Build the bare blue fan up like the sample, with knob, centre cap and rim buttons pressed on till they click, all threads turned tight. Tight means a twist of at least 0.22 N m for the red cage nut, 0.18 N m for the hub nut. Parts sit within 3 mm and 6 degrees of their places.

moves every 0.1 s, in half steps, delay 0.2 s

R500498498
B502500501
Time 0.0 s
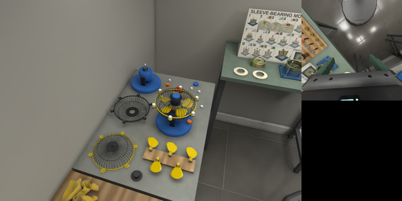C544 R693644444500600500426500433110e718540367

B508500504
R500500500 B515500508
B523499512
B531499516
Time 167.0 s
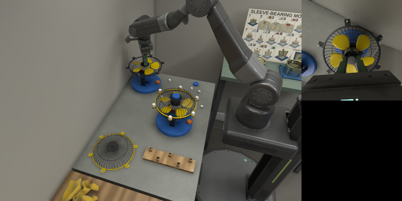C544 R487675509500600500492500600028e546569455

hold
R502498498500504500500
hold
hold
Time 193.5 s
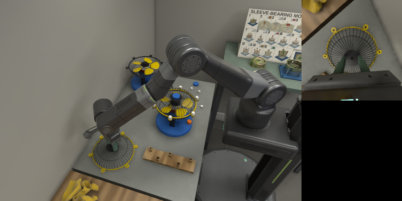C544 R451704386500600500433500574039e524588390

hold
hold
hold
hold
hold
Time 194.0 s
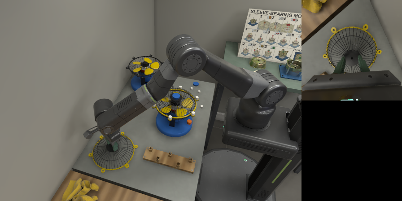C544 R451704386499600500433499574039e524588390

hold
hold
hold
hold
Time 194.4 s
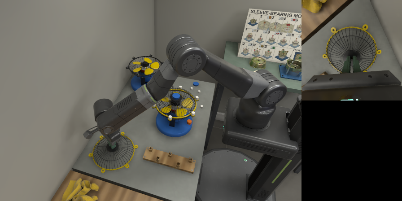C544 R451704386499600500433499574007e524588390

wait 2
R502490502
R502480504
R508460519
R514442539
R521432564
R525434584
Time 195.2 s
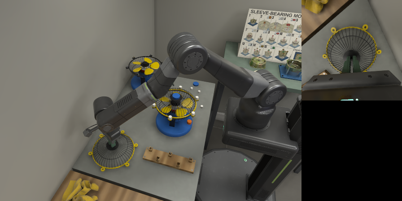C544 R452699389499600500433499574007e527582392

R528436591
R528436591
R528436591
R528438591
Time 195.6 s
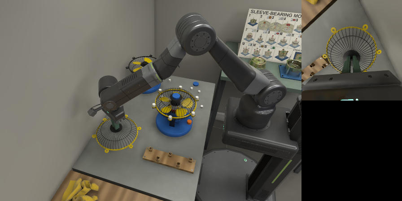C544 R457685406499600500433500574007e534571403

R528438591
R530438593
R530438593
R530440593
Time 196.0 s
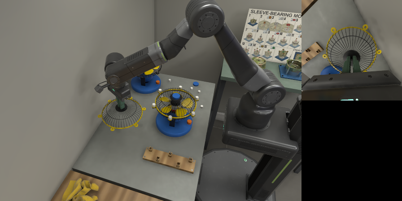C544 R463672426499600500433500574007e541563413

R531450597500500498500
R529458601
R532470605
R534480605
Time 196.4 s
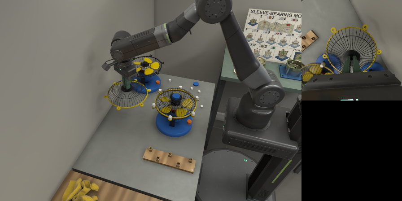C544 R469661446500600499433500574007e547558423

R534490607
R532496607
R534498609
R534498609
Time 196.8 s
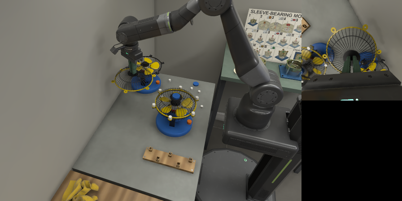C544 R475658466500600499433500574007e550558430

R534498607
R532498605
R531500599
R528502588
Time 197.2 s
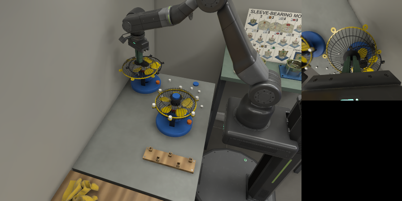C544 R481658489500600499433501574007e551560442

R520512558
R511520529
R503514508
R502504500
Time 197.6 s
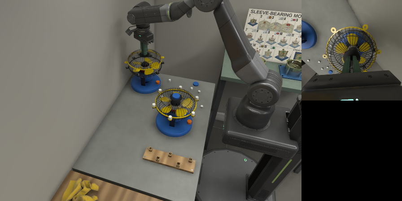C544 R487660508500600499433501574007e550564452

hold
hold
hold
hold
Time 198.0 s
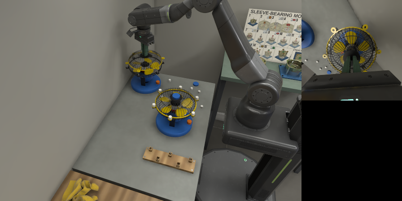C544 R487661509500600500433500574007e550564452

R500498496
R499498494
hold
R502498498
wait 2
